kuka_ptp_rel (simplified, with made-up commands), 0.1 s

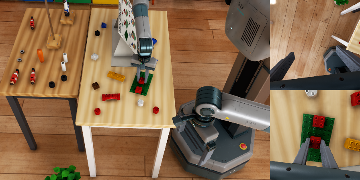R joints 61 46 -92 113 -118 77 23, 492 -228 33, 0 0 -100, 74 -68 0, 30. L joints 106 52 -95 90 100 -98 39, 635 370 403, 0 0 -100, 0 -100 0, 128. Torso joints 761. Base. Camera 1077 724 1365, -31 -53 -79, -89 44 5

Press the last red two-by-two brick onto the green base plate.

R: PTP_REL {A1 -0.01, A2 -0.10, A3 -0.38, A4 -0.26, A5 -0.15, A6 -0.39, A7 0.02}
R: GRIP(0.1)
